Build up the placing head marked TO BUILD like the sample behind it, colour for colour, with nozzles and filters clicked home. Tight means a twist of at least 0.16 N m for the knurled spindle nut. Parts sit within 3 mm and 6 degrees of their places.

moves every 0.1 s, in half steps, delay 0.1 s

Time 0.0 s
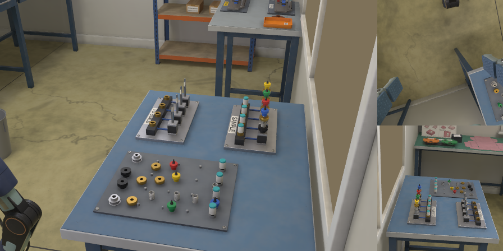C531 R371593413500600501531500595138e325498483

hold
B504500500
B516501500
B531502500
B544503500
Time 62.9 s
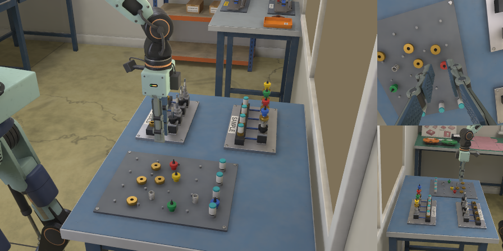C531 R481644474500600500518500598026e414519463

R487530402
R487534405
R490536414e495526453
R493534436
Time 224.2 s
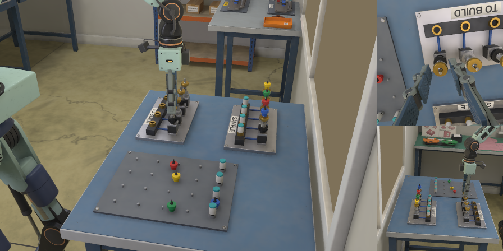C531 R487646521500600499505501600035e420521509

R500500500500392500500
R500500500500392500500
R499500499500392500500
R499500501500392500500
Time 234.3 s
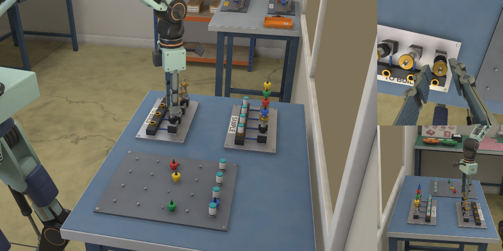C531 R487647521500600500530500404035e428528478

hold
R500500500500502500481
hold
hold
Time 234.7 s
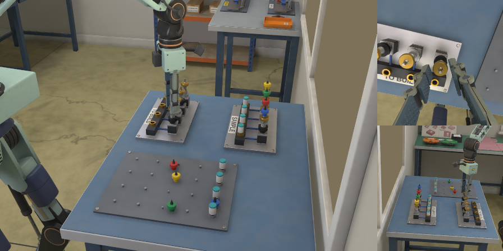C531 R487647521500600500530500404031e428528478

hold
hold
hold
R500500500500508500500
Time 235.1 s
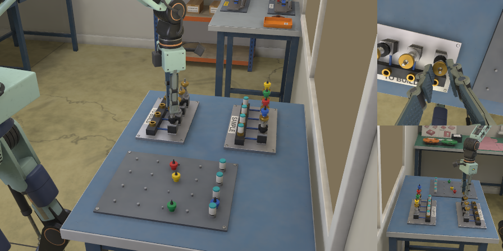C531 R487647521500600500530500404025e428528478

R500500500500546500500
R500500500500586500500
R500500500500604500500
R500500500501608501500
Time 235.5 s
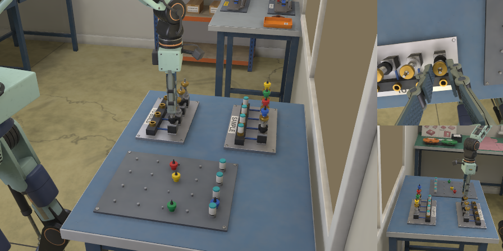C531 R487647521500600500485500401025e427526481

R500500500501608501500
R500500500500608500500
R500500500500608500500
R500500500500608500500
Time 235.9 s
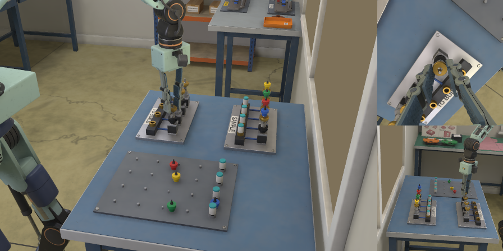C531 R487647521500600500417500444025e425523488

R499500499500608500500
R499500499500610500500
R499500499500610500500
R499500499500608500500
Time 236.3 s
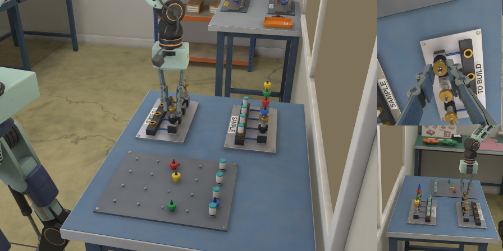C531 R487647521500600500403500523025e423522496

R499500499500608500500
R499500499500610500500
R499500499500608500500
R499500499500608500500
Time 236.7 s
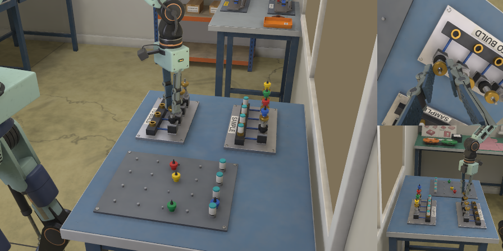C531 R487647521500600500451500587025e421521503

R499500499500608500500
R499500499500610500500
R499500499501610499500
R497500500501608499500e490504538
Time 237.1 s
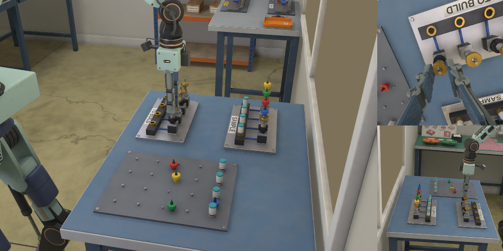C531 R487647521500600499532501595025e420521510

R497500500500608500500
R497500500500608500500
R497500500501608499500
R499500499501608499500
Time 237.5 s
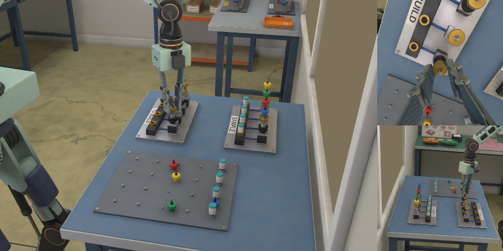C531 R487647521500600499591501541025e418523518

R499500499501608499500
R499502499500608500500
R499502499500610500500
R497502500500610500500
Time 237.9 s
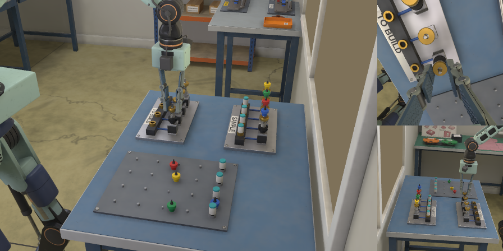C531 R487647521500600500596500471025e416525525

R499502501500612500500
R500500500500610500500
R500500500500612500500
R500500500500604500500
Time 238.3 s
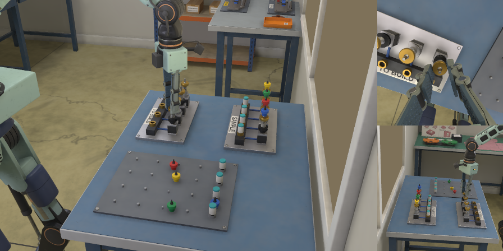C531 R486647521500600501534501406026e415528532

R501500499500566500500
hold
R501502499500506500500
hold
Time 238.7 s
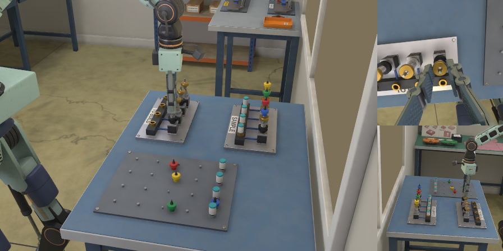C531 R486647521500600501496501400025e414530537

R500500500499502499511
hold
hold
R500502500
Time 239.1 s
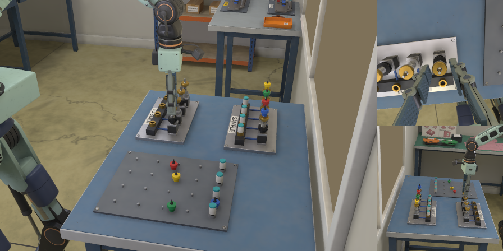C531 R487647521500600500495500400037e413530537

hold
hold
hold
R500486500
R501472499500494500500
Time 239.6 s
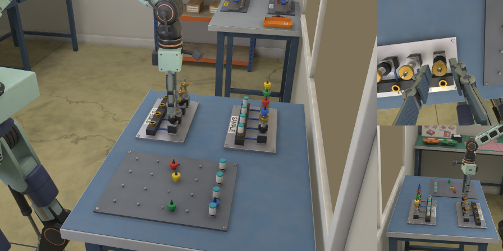C531 R487647521500600500495500400037e414530537

R504460493500464500500e494482486
R514454483499430501500
R528466463499414501500
R542486446501412501500
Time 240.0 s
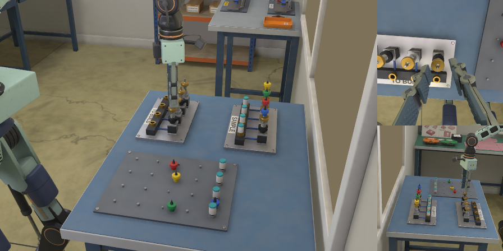C531 R487640520500600500514500401037e412527534

R549500436501412501500
R549506436500414500500
R546510439500414500500
R548514440500412500500
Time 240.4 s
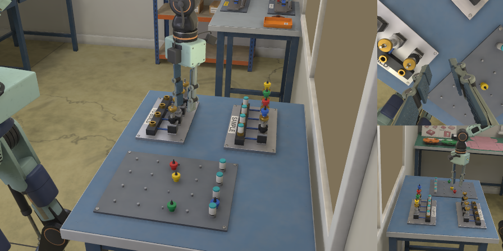C531 R498638506499600500578501437037e421527521

R548518440499412499500
R545520440500414497500
R545522440501414499500
R546526442500412500500
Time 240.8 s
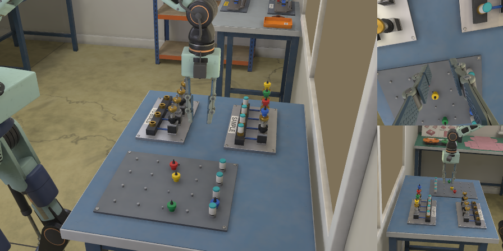C531 R508642493499600500600501499037e431533509

R545534443500412500500
R542538446499412499500
R535540453500412497500
R528540466501412499500e522542463
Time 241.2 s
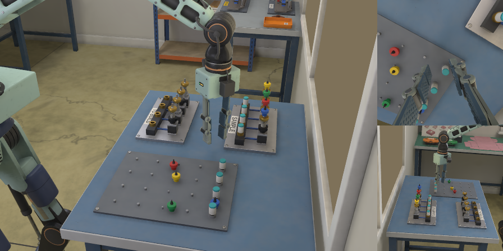C531 R517649480499600500579501561037e439543496

R518534479500412500500
R508526491499420499500
R501514499499450499500
hold
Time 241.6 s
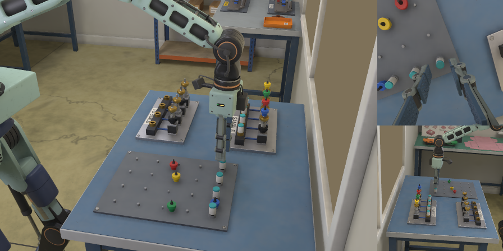C531 R522656475500600500526500597037e443550489

hold
R500498500501500499500
hold
R500500500500500500500
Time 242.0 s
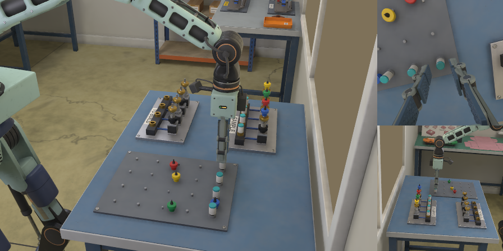C531 R522657475500600500519500598037e443550489

R501502501500500500489
R500508500
R501514499
R501522499
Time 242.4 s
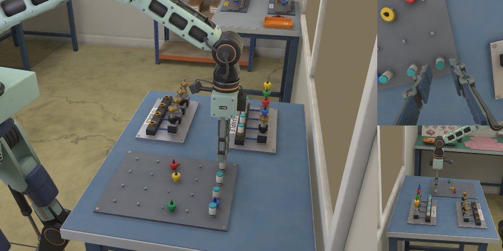C531 R522657475500600500519500598030e443550488

R500526500
R500524500
R500518500
R500510500
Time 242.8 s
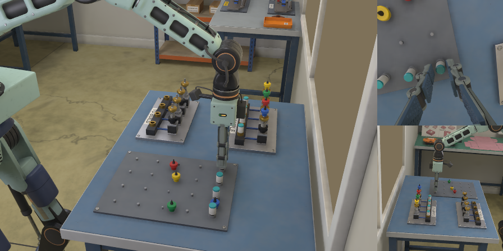C531 R522662475500600500519500598026e444553488

hold
hold
hold
R500500500500500500474
hold
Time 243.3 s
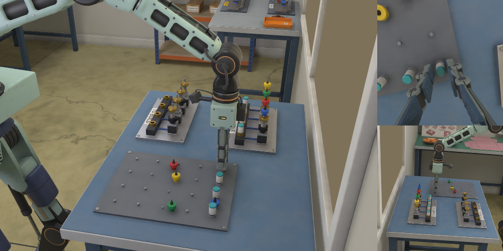C531 R522664475500600500519500598026e445554488

hold
hold
hold
hold
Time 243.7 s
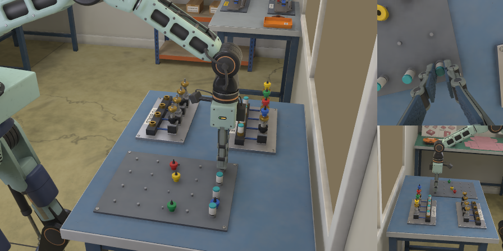C531 R522664475500600500519500598016e445554488

hold
hold
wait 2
R500480500
R500456500
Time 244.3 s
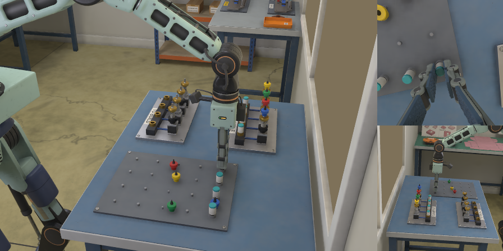C531 R522664475500600500519500598015e445554488

R497428503
R496412510
R489404526
R479412544
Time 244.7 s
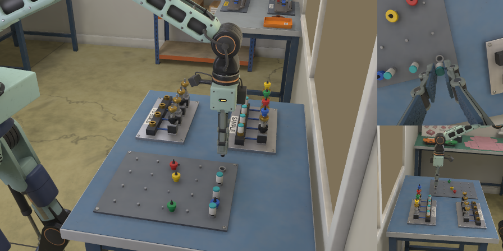C531 R521649476501600500519500598015e441545489

R471426564
R464440577
R461454585
R458464591
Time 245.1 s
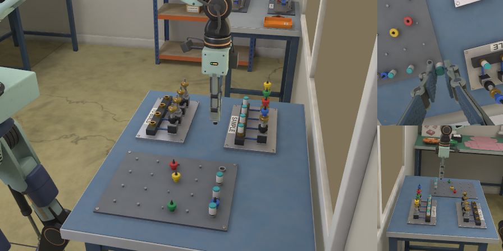C531 R515632489501600500519500598015e433533496

R457476592
R455484594
R457492595
R457498598
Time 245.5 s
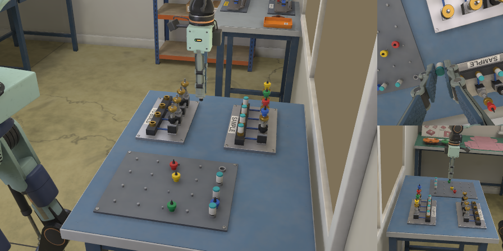C531 R506626509501600500519500598015e424524505

R455506596
R454510595
R455514594
R458520594
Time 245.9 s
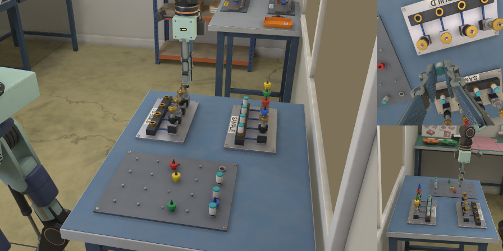C531 R496627530500600500519500598015e418521513

R458528591
R458534591
R458544588
R462552581
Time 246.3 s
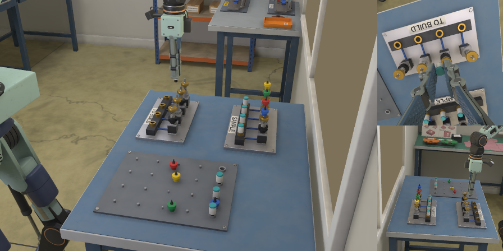C531 R487633551500600499519501598015e415522522

R468562569e499528547
R473570555
R485562533
R493544513
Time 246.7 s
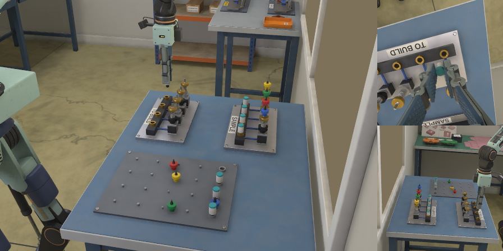C531 R480647566500600499519501598015e415528533

R497522503
R499508501
hold
hold
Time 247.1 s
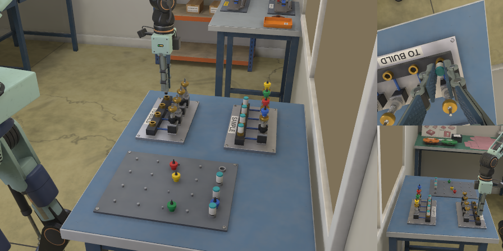C531 R479653568500600500519500598015e417531534

R501506499
R501514499
R501516501
R500512500
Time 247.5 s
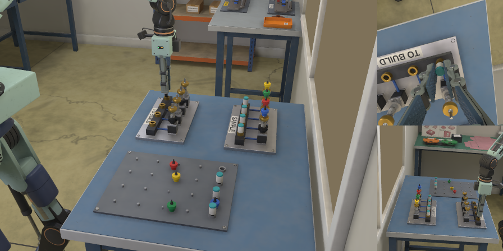C531 R479655568500600500519500598015e417532535

R500510500
R500512500
R500514500
R499516499
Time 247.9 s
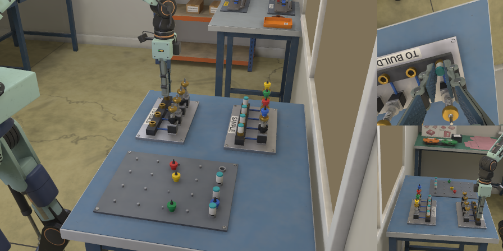C531 R479657568500600500519500598015e418533535

R499520499
R499528499
R500532500
R499534499
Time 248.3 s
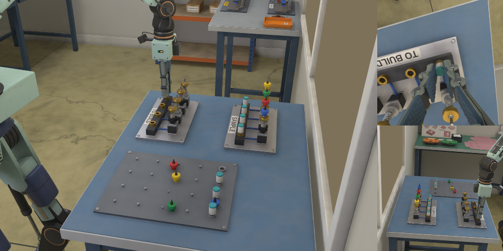C531 R479657568501600500519500598015e418534535

hold
R497532500
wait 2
R497518500
R497506500
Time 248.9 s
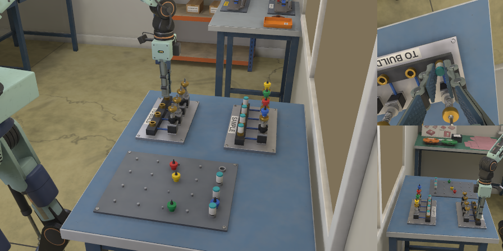C531 R479658568501600500519500598015e419534536

R497500500
R497496500
hold
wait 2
R497496500500500503510
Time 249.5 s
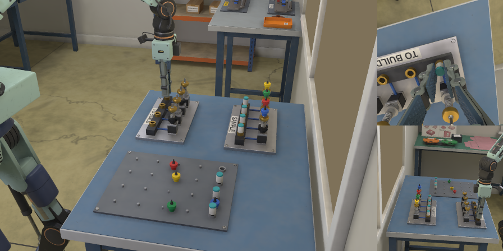C531 R479658568501600500519500598015e418533535

hold
R500496500500500500500
hold
hold
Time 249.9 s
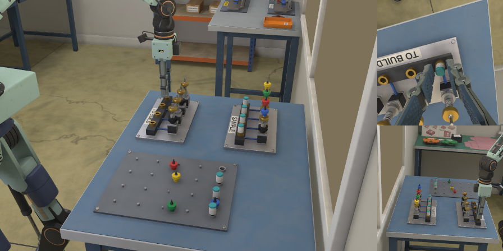C531 R479657568500600500518500598026e418533535

hold
R500478500
R500454497
R507434479
R515426456
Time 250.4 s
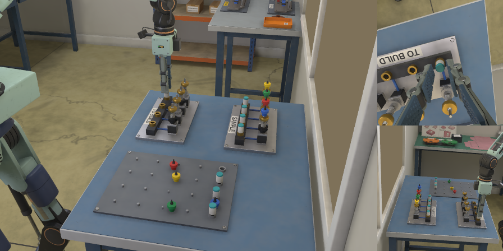C531 R479652568500600500518500598026e417531534

R526438431
R533458412
R538478402
R539490398
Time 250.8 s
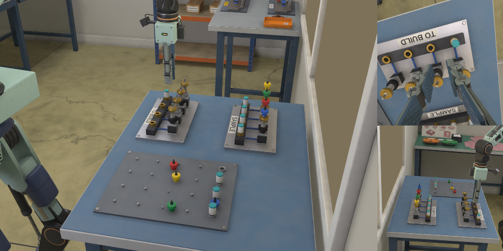C531 R484639554500600500519500598026e415523525

R539496398
R539502398
R539506398
R540510397
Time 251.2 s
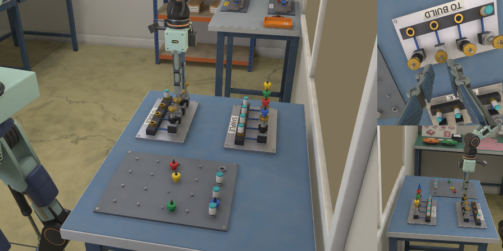C531 R493638531500600500518500598026e419522514

R539514398
R538516399
R538518399
R539520398
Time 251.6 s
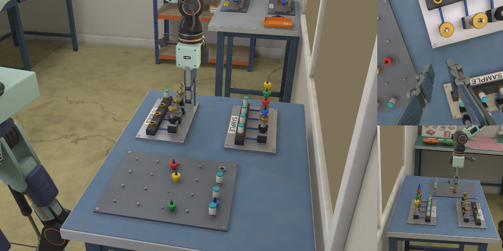C531 R501640509500600501518500598026e426526504

R539524398
R538526402
R536528401
R536530401
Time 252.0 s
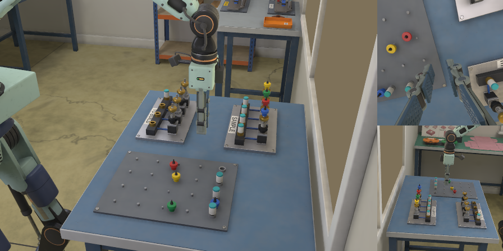C531 R509645486500600501518499598026e433533494

R536534406
R533536415
R524534436
R514530460
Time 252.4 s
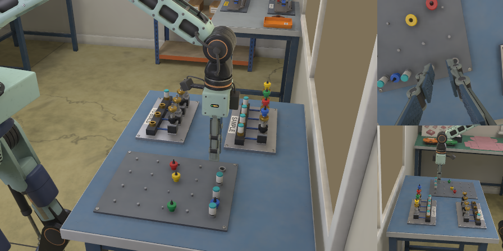C531 R517652466499600501518499598026e440545482

R507516484
R503504494
R500500500497500500500
hold
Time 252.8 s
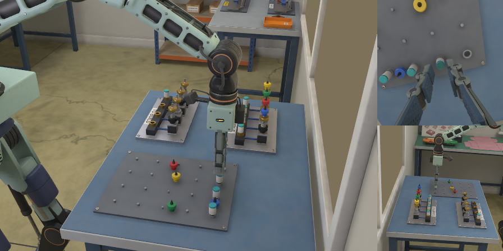C531 R519656460500600501518499598026e442549479

hold
R500506500
R499514501
R499522501
